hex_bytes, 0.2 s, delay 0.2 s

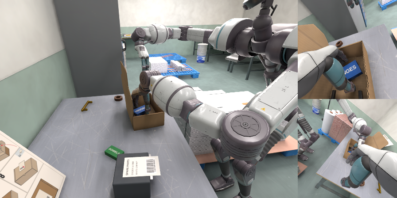R -35 316 1107, 0 100 1, 18 1 -98, 61, tips 21 17 153, 30 99 154, 6 99 154. L -56 471 825, 0 100 0, 66 0 -75, 90, tips 21 -2 153, 30 -112 155, 6 -113 155. Base. Camera 496, -1 44 90, 100 2 0

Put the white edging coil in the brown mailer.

8008008008008008007C48008008008008008008008008008008017878008008003388008008008008008007FF8067F3800800800
